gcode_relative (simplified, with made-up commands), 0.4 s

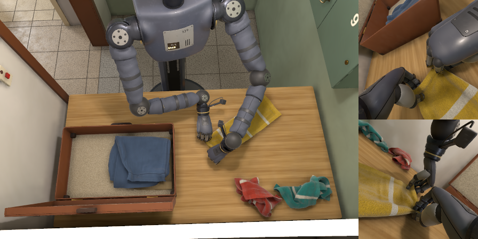R 436 59 20, 34 -5 -94, 93 -15 34, 3, tips 15 35 125, 21 53 126, 4 53 127, -12 48 122, -28 51 110. L 525 84 17, -4 29 -96, -11 95 29, 7, tips 15 -35 125, 21 -59 125, 4 -54 126, -12 -50 121, -28 -56 109. Base. Camera 809 -163 1402, -35 7 -94, 26 97 -2

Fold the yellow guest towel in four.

T1 G91 G1 X0.5 Y0.6 Z0.3 A0.0 B0.0 C0.0 S0.0
T1 M100 (thumb) 6.9 41.5 -26.6
T1 M100 (index) -2.3 -21.8 -12.1
T1 M100 (middle) 0.9 -10.5 -7.3
T2 G91 G1 X0.1 Y1.5 Z-0.1 A0.4 B-0.1 C-0.1 S0.0
T2 M100 (thumb) -0.2 -0.5 0.1
T2 M100 (index) 0.1 3.4 0.3
T2 M100 (middle) -0.1 3.9 0.0
T2 M100 (little) -0.2 4.6 0.3
